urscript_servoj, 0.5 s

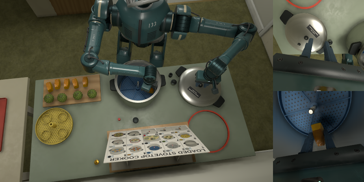R joints 92 2 -94 94 -88 86 -162, 369 82 896, 1 0 -100, -96 28 -1, 30. L joints 138 77 -120 116 -74 100 -142, 359 361 1020, 0 -1 -100, 1 -100 1, 32. Torso joints 336. Base. Camera 777 60 1962, -34 -4 -94, -13 99 1
servoj([1.6123, 0.0273, -1.6354, 1.6421, -1.5399, 1.5092, -2.8200]) # right
rq_move(186) # right
servoj([2.4001, 1.3463, -2.0944, 2.0285, -1.2841, 1.7498, -2.4706]) # left
rq_move(182) # left
set_torso([0.336])
set_base([0.000, 0.000, 0.0000])

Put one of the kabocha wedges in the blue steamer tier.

servoj([1.5277, 0.0171, -1.7181, 1.6288, -1.6284, 1.4308, -2.8132]) # right
rq_move(207) # right
set_base([0.000, 0.000, 0.0004])
